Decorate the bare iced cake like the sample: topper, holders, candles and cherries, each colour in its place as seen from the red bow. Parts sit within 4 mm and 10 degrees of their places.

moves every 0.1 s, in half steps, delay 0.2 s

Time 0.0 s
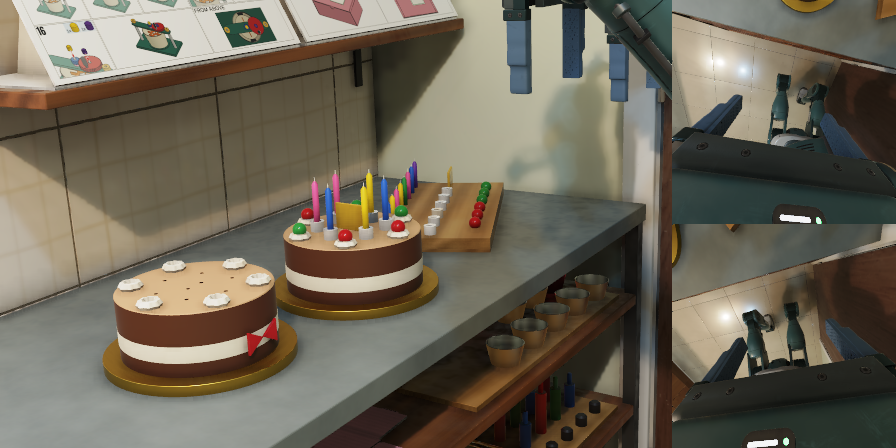C515 R595551576501600500561500579110e667481585 L552537513500600499562501579110e542498440

hold
B501501501
B502504503
B504509505
B506514507
B508518510
B509522512
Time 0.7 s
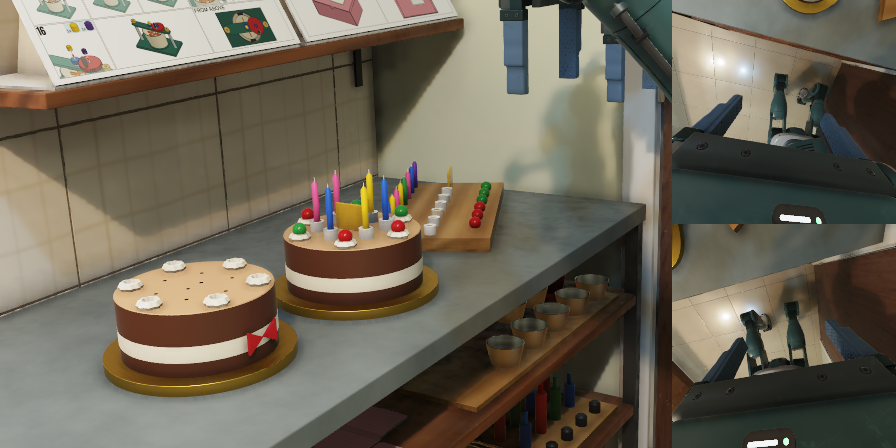C515 R592551575500600500561500579110e665481584 L550537511500600499561501579110e540498439

B511526514
B512529516
B513532518
B514534519
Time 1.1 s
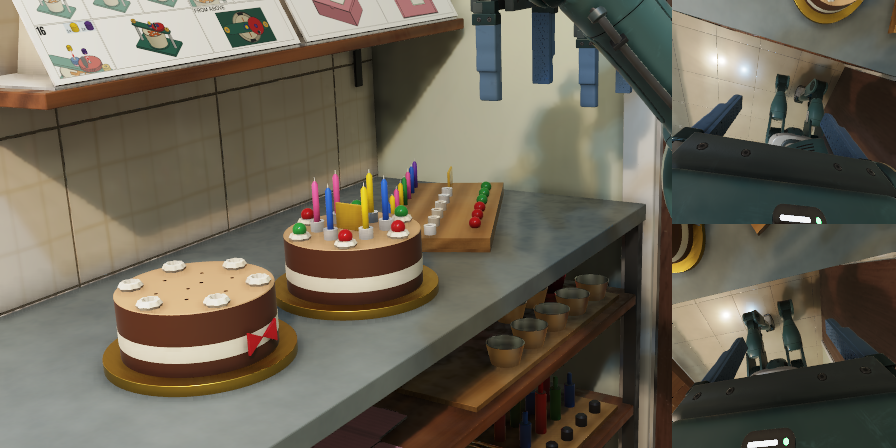C515 R581551568500600500558500581110e653481580 L541537503500600499558501581110e534498430

B515536520
B516537521
B516537521
B516537521
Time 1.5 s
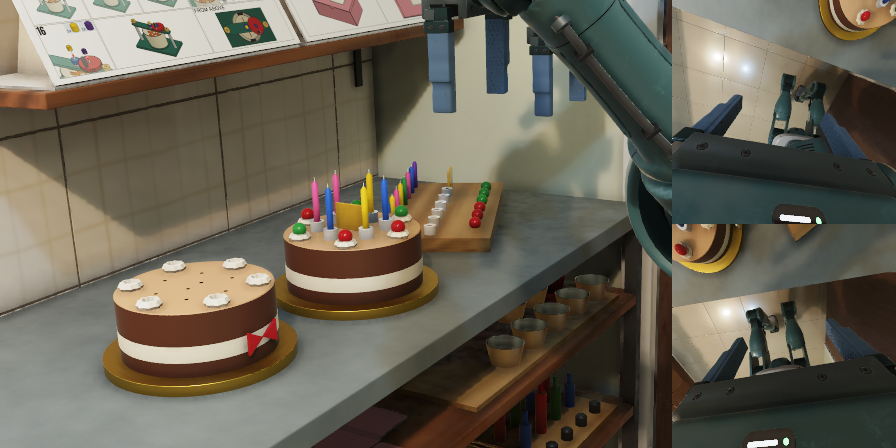C515 R563551556501600500553500585110e635481573 L527537489500600499554501584110e524498416

B515537521
B515537520
B515535519
B514533518
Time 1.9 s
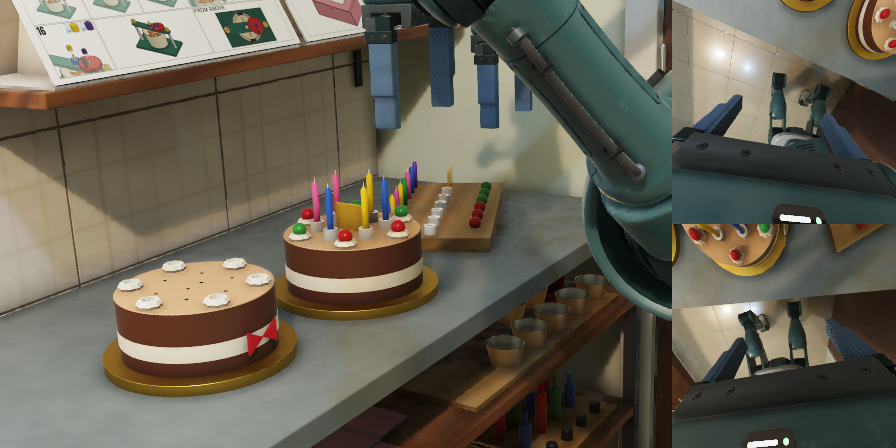C515 R544551543501600500548500588110e614481564 L512537473500600499548501588110e514498400

B513530517
B511527516
B510523514
B508520511
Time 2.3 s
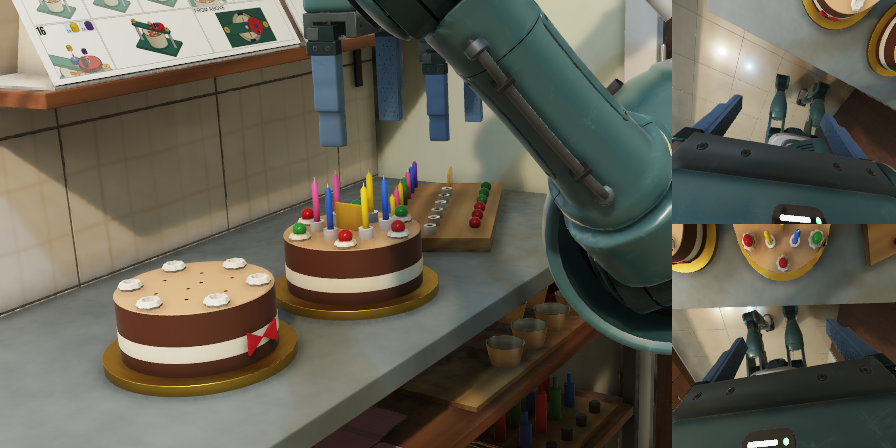C515 R528551529501600500543500590110e597481554 L500537458501600499543500590110e506498386

B507515508
B505511506
B503507504
hold
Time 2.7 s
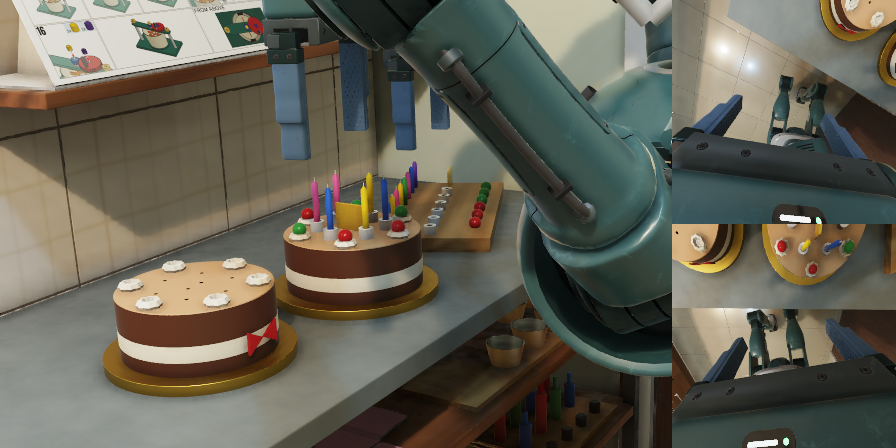C515 R519551521501600500539500592110e587481548 L493537449501600499540500592110e502498376

hold
hold
hold
hold
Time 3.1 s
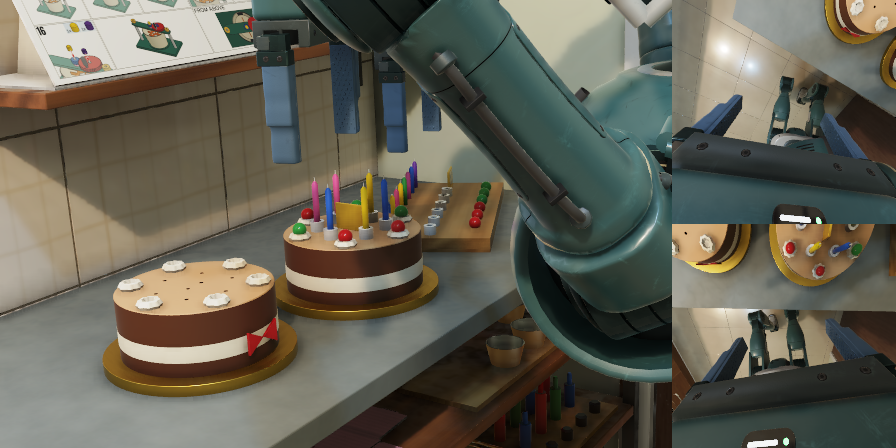C515 R517551519501600500539500592110e585481547 L492537447501600499539500592110e501498374

hold
R498500496498502501500
R494502489495506503500
R491504480488510504500
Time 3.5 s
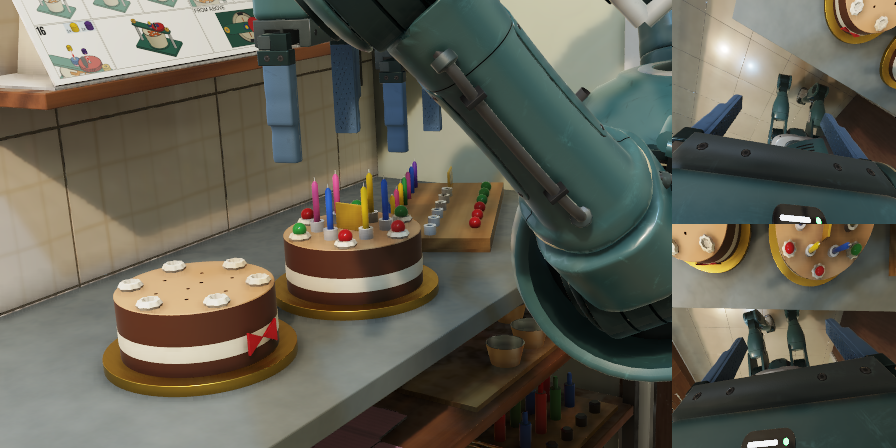C515 R517551519501600500539500592110e585481547 L492537447500600499539501592110e501498375

R486504469483514507500
R480504458477520508500
R476500450469528510500
R472496443464534508500e493514526
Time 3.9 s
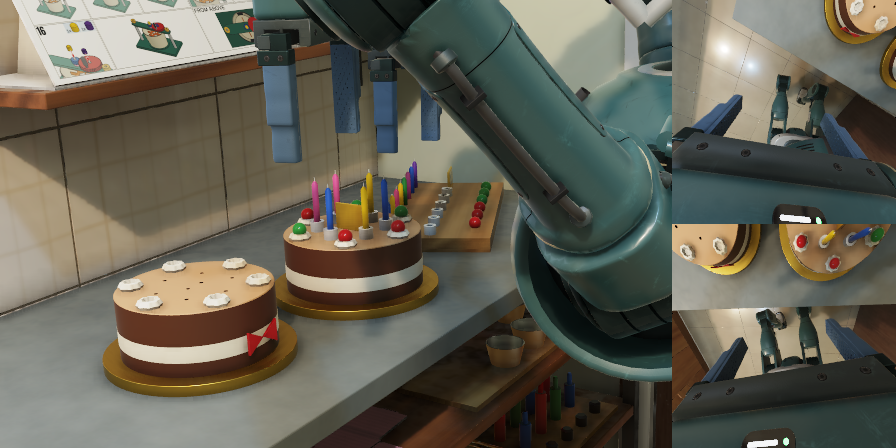C515 R514552514496599490547511588110e584481548 L492537447500600499539501592110e501498374

R470490435456540507500e491516530
R465482430450546504500e490516528
R460472428444550500500e491518530
R456462430436556495500e490522532
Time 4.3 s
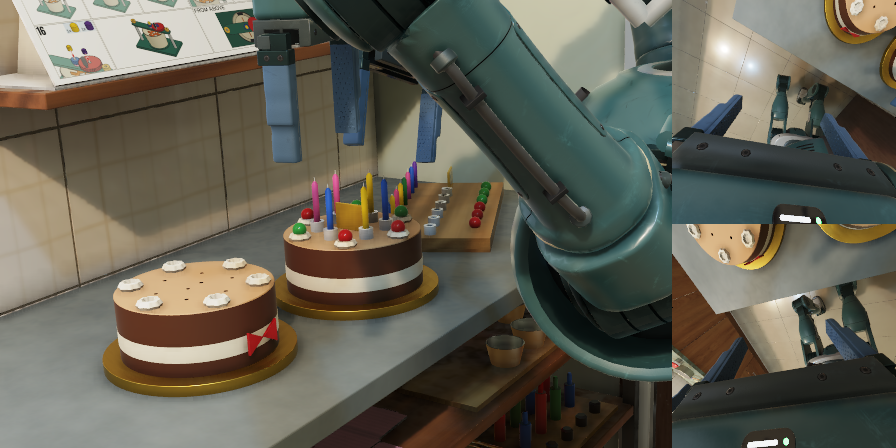C515 R508550500484592464567536565110e583484552 L492537447500600499539501592110e501498374

R453450437431562489500e491524534
R450438448425566483500e492528536
R445430464418568478500e493530538
R441424482413570472500e493532538
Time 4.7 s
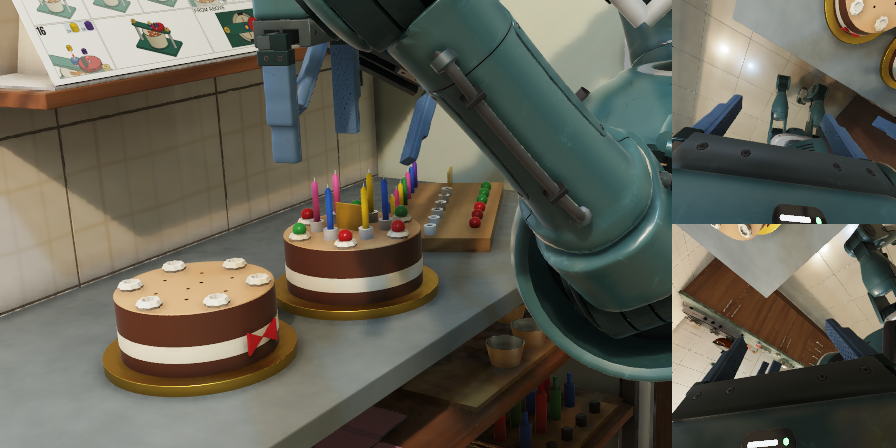C515 R498541486466569436586550508110e580488558 L492537447500600499539501592110e501498374

R437424501407570466500e493534538
R438428524404570460500e493536538
R438438546400568456500
R441448568394568454500
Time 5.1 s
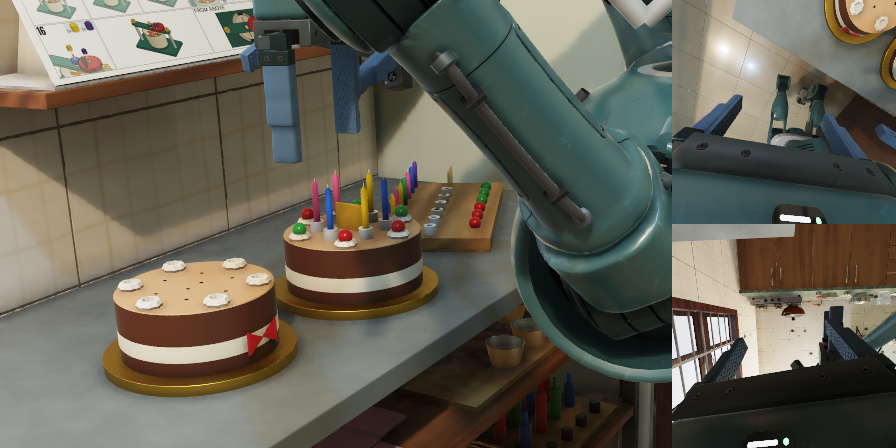C515 R485525484440533427579510439110e578494566 L492537447500600499539501592110e501498374

R446464590393568452500
R454472615390570454500
R472478639387572458500e523536531
R492490651387572458500e536530526
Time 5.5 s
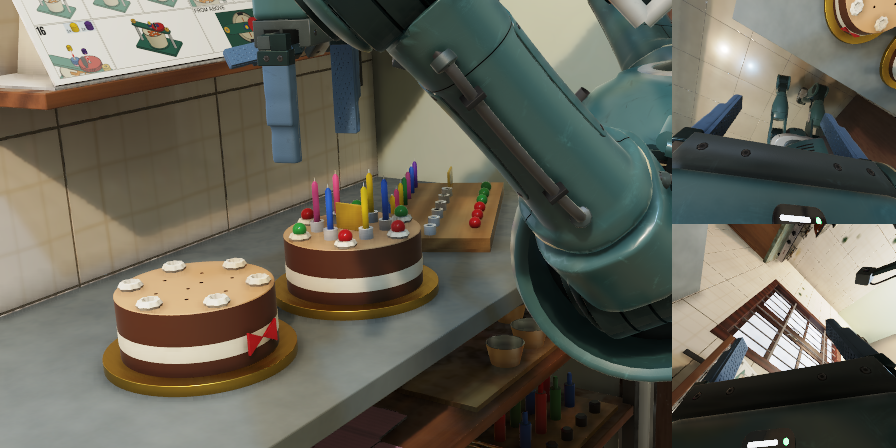C515 R473515500413509451532433433110e578502574 L492537447500600499539501592110e501498374

R512508647391570461500e542528523
R530532638396570462500
R547550622401568462500
R561562601408564463500
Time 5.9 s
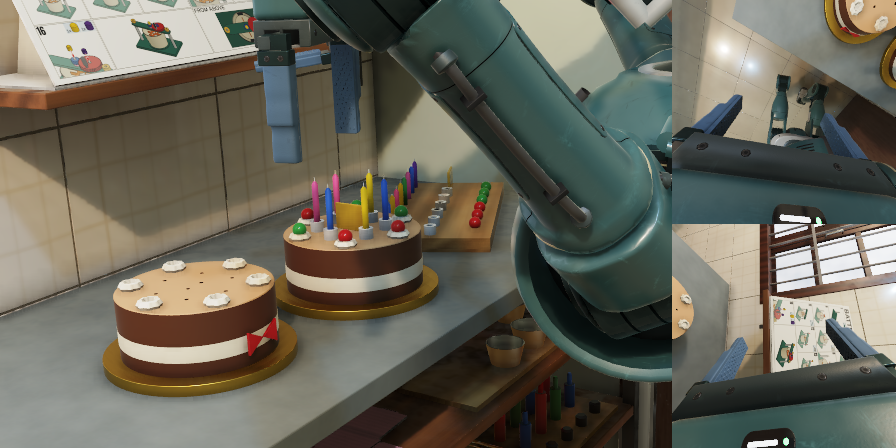C515 R473515532401515494485401505110e585510580 L492537447501600499539500592110e501498374

R571568578416560465500
R581572559422558464500
R586570543431554464500
R585564528441548466500
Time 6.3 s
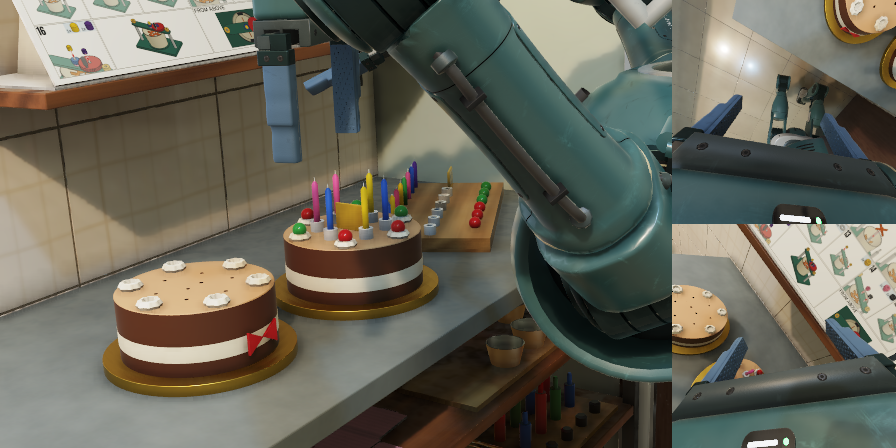C515 R487529552414547519481435573110e593516584 L492537447501600499539500592110e501498374

R583556515448542466500
R580548505456538469500
R574538499463534472500
R566530497470528473500
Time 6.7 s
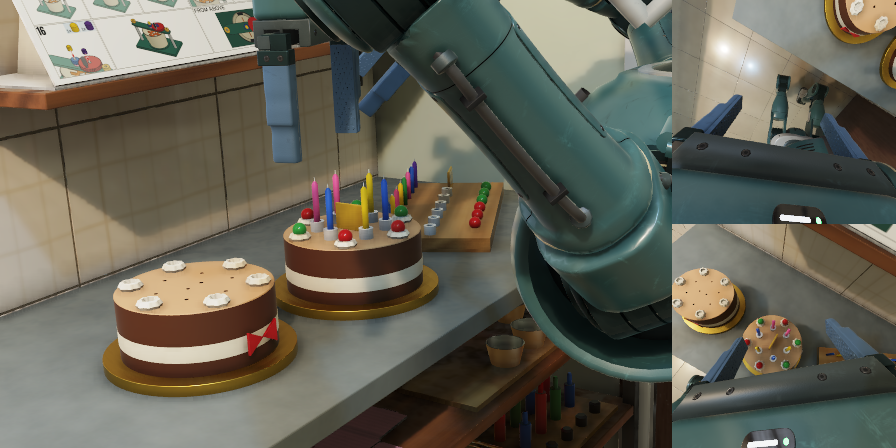C515 R505543557436575518500476597110e600522586 L492537447501600499539500592110e501498374

R557524497476522476500
R547518495482518483500
R536512495486512487500
R523508497493508490500
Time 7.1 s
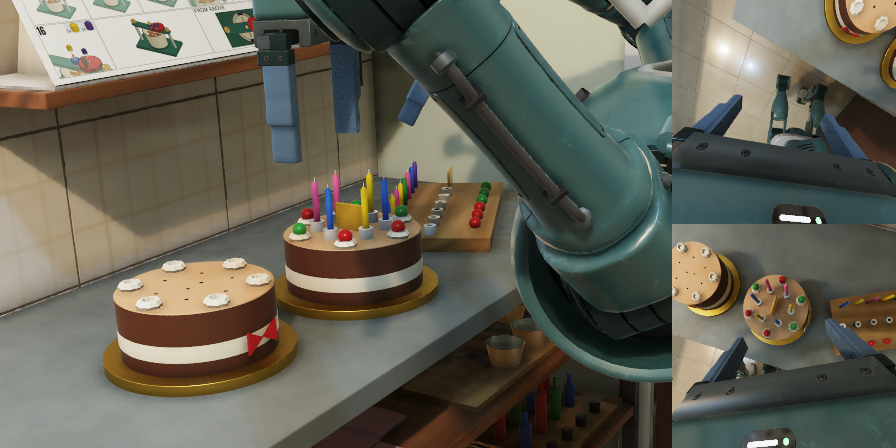C515 R519549556454588512517496598110e604526587 L492537447501600499539500592110e501498374

R511504499497504495500
hold
hold
R503506519500500500495
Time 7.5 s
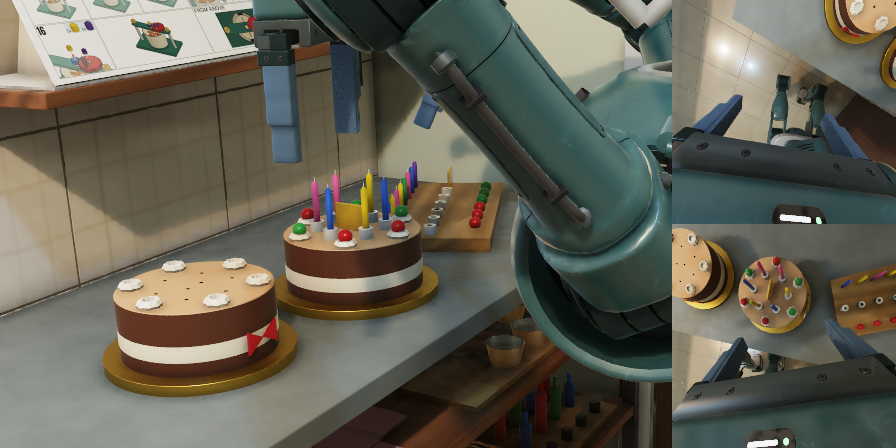C515 R524551555460591509522500598110e605528587 L492537447501600499539501592110e501498374

R505512540500500500485
R511522569
R516530589500500500487
R517534600
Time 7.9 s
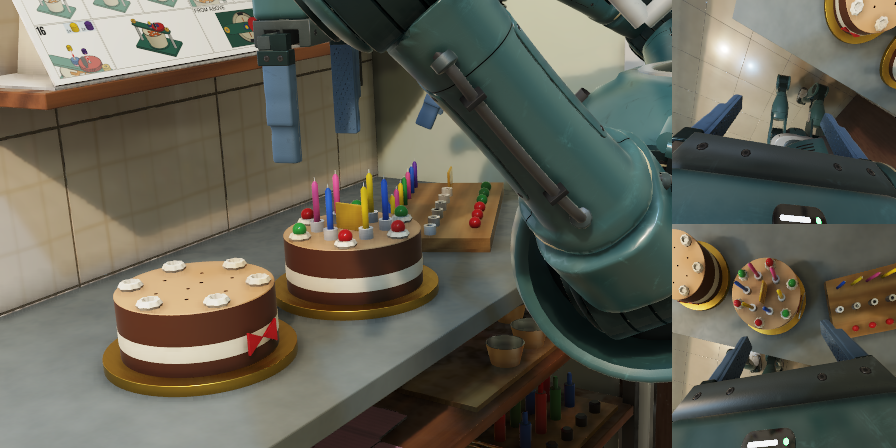C515 R524552561460591509522500598095e607531588 L492537447500600499539501592110e501498374

R519534603502500499487
R519534603
R518534602500502500488
R518534602
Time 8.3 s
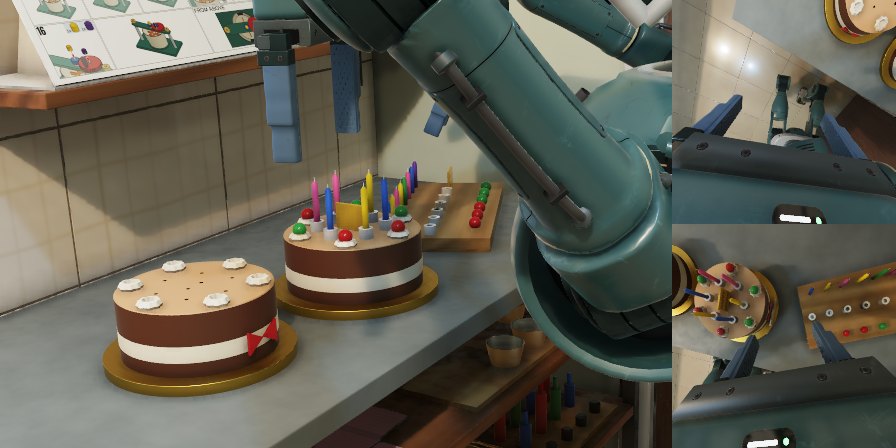C515 R528560583460591509522500598073e614545588 L492537447501600499539500592110e501498374

R519534603502500499493
R519532603
R518532602
R516532603
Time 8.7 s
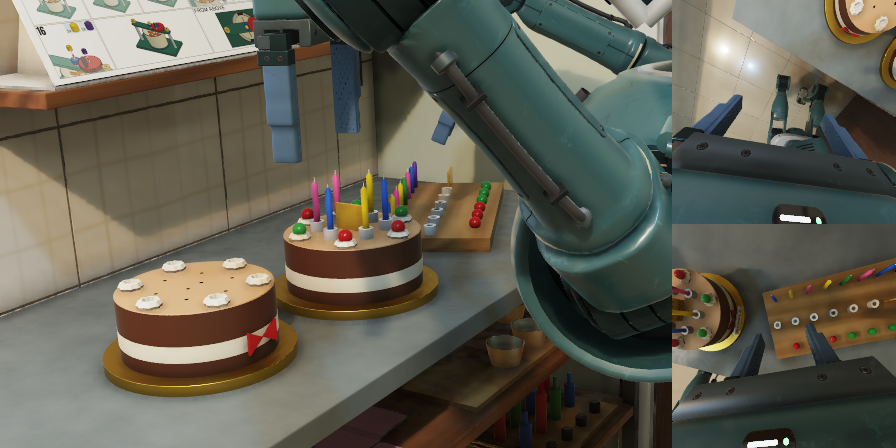C515 R533567605461592509522500598057e619552587 L492537447500600499539500592110e501498374

R516534603
R516534603
R516532603
R516530603
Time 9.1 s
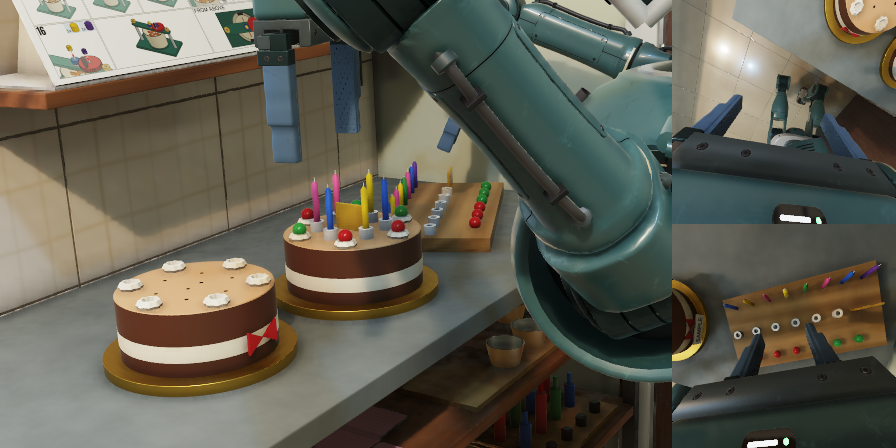C515 R537575628461592509522500598057e618552587 L492537447500600499539500592110e501498374

R514530603
R513532602e445460511
R512530595
R510518574
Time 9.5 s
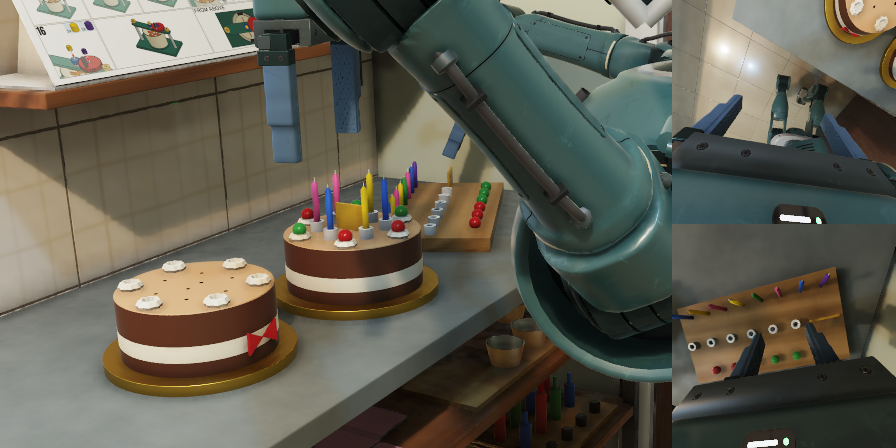C515 R541583650461592508522501598057e612547589 L492537447500600499539501592110e501498374

R503514548
R498506526
R497502511
R497498504
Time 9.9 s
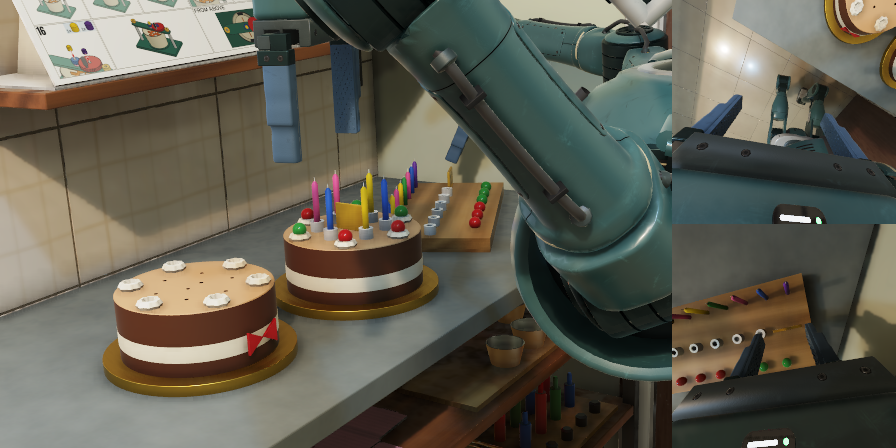C515 R543587664461592509522500597057e598541591 L492537447500600499539501592110e501498374

hold
hold
R500500500
R500504500
R496518500
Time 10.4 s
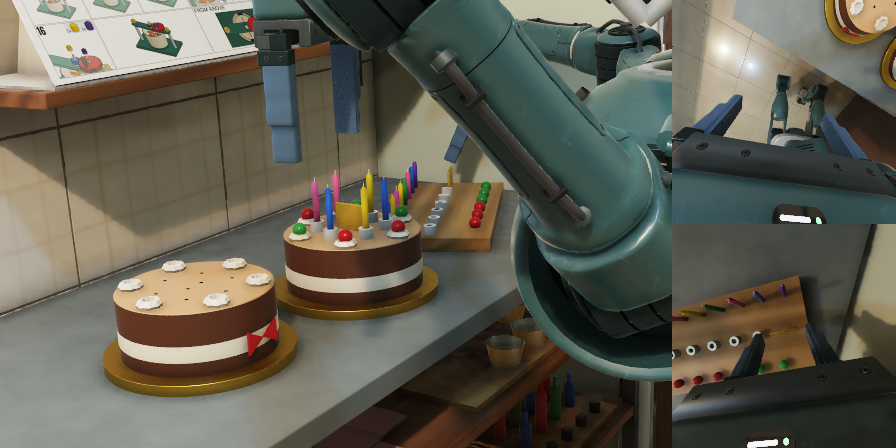C515 R543587665461592509522500597057e596541591 L492537447500600499539501592110e501498374

R491534500
R489542501
R492538502498498501500
R495522503
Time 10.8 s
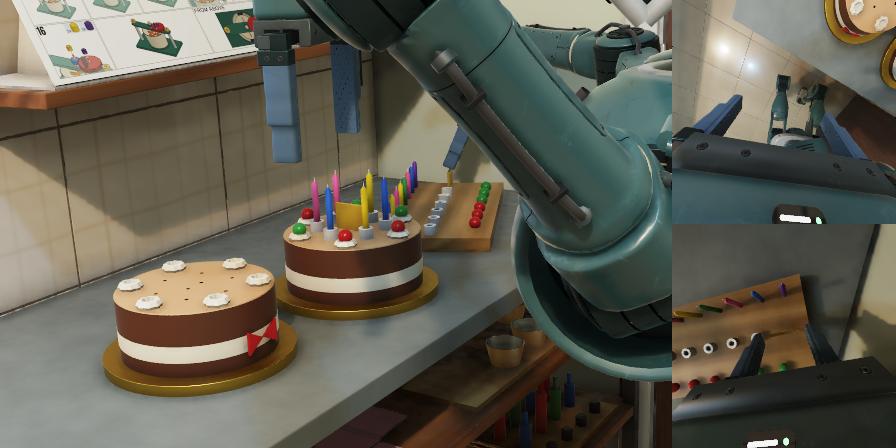C515 R542591665461591509523500597057e595542592 L492537447500600499539501592110e501498374

R498508501
hold
R500498500500500500496
hold
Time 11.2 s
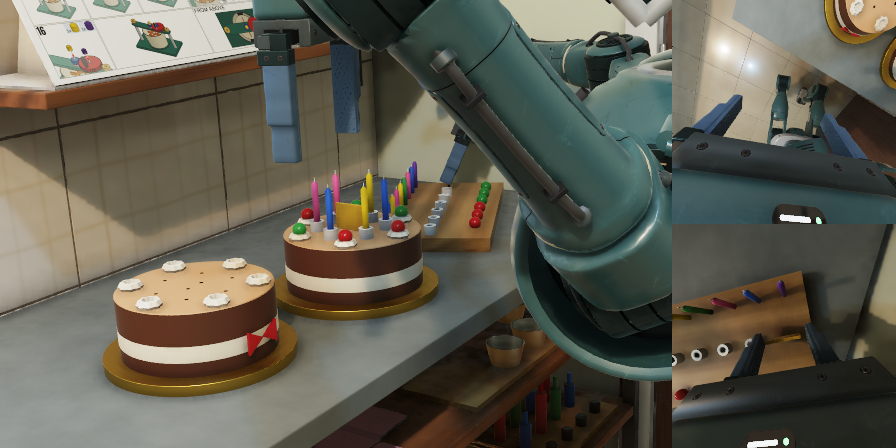C515 R541596665460591508522501598057e593544592 L492537447500600499539501592110e501498374

R497502499500500500496
hold
R500500500500500500496
hold
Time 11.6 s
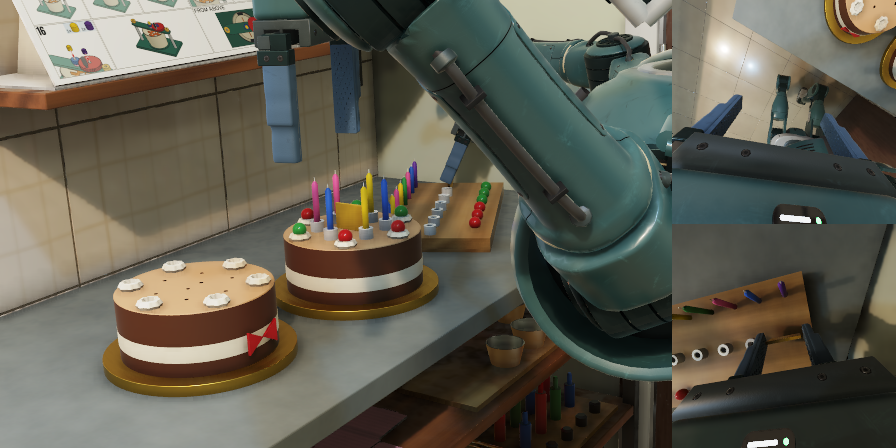C515 R541596665460591508522501598049e593544592 L492537447500600499539501592110e501498374

R500500500500500500496
hold
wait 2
R502480499
R498458496
